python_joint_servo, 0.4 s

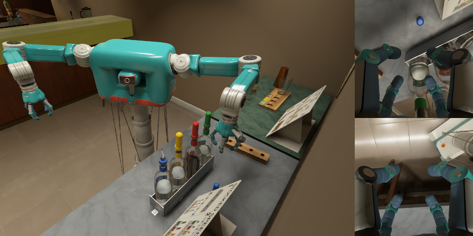R joints 66 84 -58 123 98 -89 -46, 369 -339 269, 0 1 -100, -18 98 1, 56, tips 0 -35 123, 34 0 123, 0 35 123, -35 0 123. L joints 47 96 -45 102 -82 88 6, 389 512 267, 0 2 -100, 97 -25 -1, 51, tips 0 32 123, 32 0 123, 0 -32 123, -32 0 123. Torso joints 573. Base. Camera 985 440 814, -79 -16 -59, -21 98 2
right.servo_j([1.150, 1.473, -1.005, 2.149, 1.713, -1.553, -0.809])
right.gripper.move(0.056)
right.move_thumb(0.000, -0.035, 0.123)
right.move_index(0.034, 0.000, 0.123)
right.move_middle(0.000, 0.035, 0.123)
right.move_ring(-0.035, 0.000, 0.123)
left.servo_j([0.824, 1.674, -0.794, 1.782, -1.426, 1.539, 0.105])
left.gripper.move(0.051)
left.move_thumb(0.000, 0.032, 0.123)
left.move_index(0.032, 0.000, 0.123)
left.move_middle(0.000, -0.032, 0.123)
left.move_ring(-0.032, 0.000, 0.123)
torso.move(0.573)
base.move(0.000, 0.000, 0.000)

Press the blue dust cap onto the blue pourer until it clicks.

right.move_index(0.035, 0.000, 0.123)
right.move_middle(0.000, 0.035, 0.124)
right.move_ring(-0.034, 0.000, 0.123)
left.servo_j([0.709, 1.483, -0.892, 1.630, -1.591, 1.363, 0.439])
left.move_index(0.032, 0.000, 0.122)
left.move_ring(-0.033, 0.000, 0.122)
